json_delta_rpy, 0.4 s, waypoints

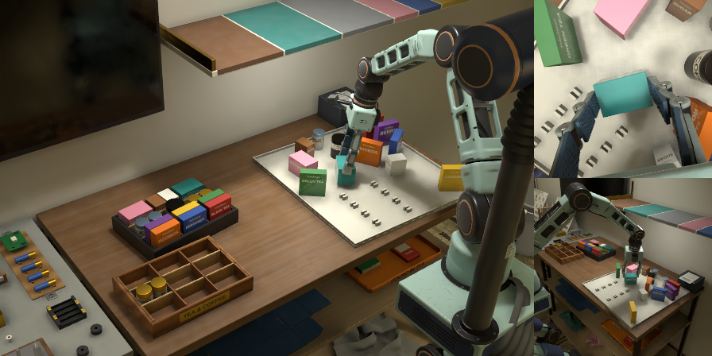R 585 -128 77, 10 14 -99, 82 -58 0, 70. Base. Camera -628 1072 1163, 66 -50 -56, -59 -81 3

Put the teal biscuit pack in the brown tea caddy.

{"arm": {"position": {"x": -12.0, "y": 25.2, "z": 77.5}, "rotation": {"roll": 0.3, "pitch": 0.1, "yaw": -1.9}, "grip": 0.49}}
